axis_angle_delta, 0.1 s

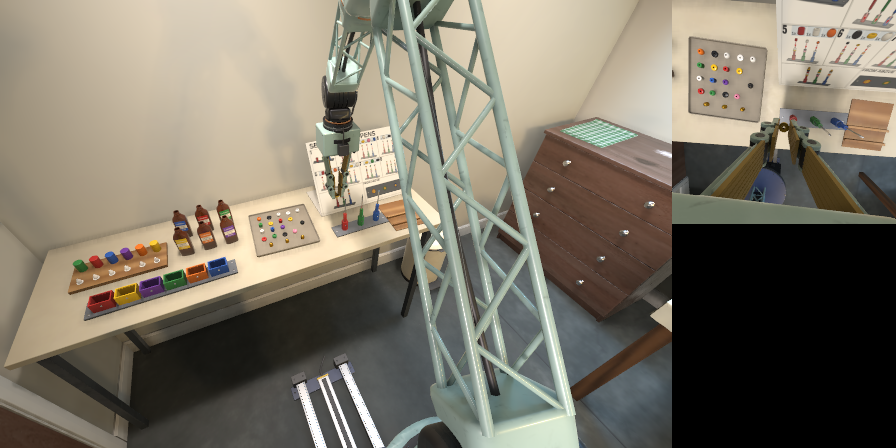R 853 -154 189, 1 1 -100, -4 -100 -1, 19. Camera 57 178 803, 69 -28 -67, -38 -92 0

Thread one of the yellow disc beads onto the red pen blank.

position: -1.2 -2.3 0.3; rotation: -0.63 0.77 0.02 0.9; gripper: 1.5
